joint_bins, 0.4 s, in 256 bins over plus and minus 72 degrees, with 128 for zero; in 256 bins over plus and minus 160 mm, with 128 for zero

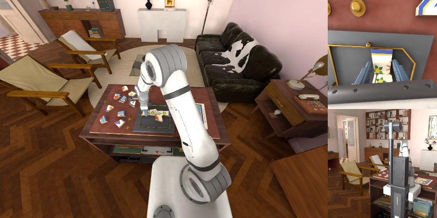R joints -36 39 104 1 37 -63, 492 313 866, -1 0 -100, 99 14 0, 48. Torso joints 505. Base. Head 3 52. Camera -1 154 1530, 62 3 -78, 5 -100 0

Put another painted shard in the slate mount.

128 125 128 128 131 128 111 128 128 128 128 128 128
